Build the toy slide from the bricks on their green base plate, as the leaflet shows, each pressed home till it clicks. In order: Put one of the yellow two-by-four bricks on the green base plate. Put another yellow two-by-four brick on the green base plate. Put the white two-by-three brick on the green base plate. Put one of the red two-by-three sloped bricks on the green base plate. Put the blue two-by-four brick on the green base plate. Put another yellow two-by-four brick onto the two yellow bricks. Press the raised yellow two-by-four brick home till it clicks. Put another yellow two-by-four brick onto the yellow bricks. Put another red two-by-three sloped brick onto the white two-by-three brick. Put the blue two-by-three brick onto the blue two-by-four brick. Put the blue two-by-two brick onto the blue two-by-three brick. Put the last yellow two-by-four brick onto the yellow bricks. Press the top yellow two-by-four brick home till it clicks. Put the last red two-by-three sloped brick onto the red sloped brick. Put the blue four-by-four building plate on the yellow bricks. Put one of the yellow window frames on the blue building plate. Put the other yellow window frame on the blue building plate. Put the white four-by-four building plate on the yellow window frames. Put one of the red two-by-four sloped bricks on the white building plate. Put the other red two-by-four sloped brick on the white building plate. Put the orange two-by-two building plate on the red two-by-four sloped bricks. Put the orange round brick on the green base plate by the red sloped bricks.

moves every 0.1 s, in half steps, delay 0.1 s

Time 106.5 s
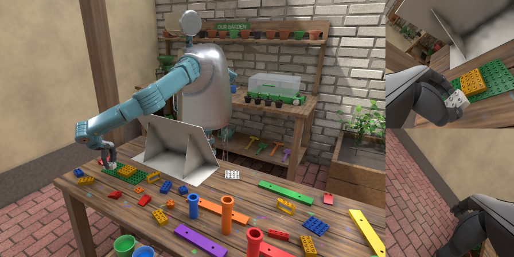C523 R499610737500600500405500532096t515488623i521606624m504606625e560590678 L405643489499600499477499403025t516474624i523434625m506434625e459564464

L511504565502536501500
L509516559502534501500
L506528544501528498500
L502534522501516498500
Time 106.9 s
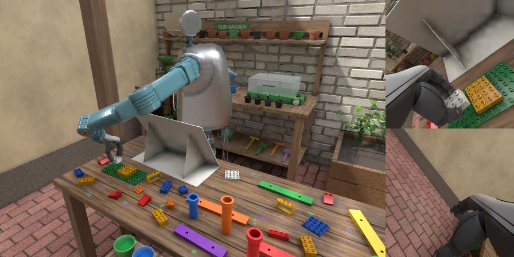C523 R499610737500600500405500532096t515488623i521606624m504606625e560590678 L407644503499600500453500412025t516474624i523434625m506434625e454566467

L502530505500508500500
L503518499
L500508500
hold
